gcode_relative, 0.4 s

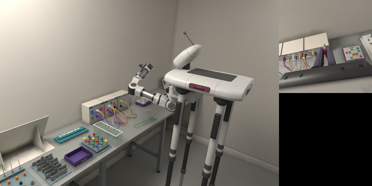R 820 -260 359, 71 -1 -70, -2 -100 0, 11. Base. Camera -394 1360 966, 54 -76 -35, -80 -60 6

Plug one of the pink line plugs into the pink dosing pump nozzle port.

G91 G1 X9.4 Y12.3 Z-70.5 A0.0 B1.8 C0.0 S0.0
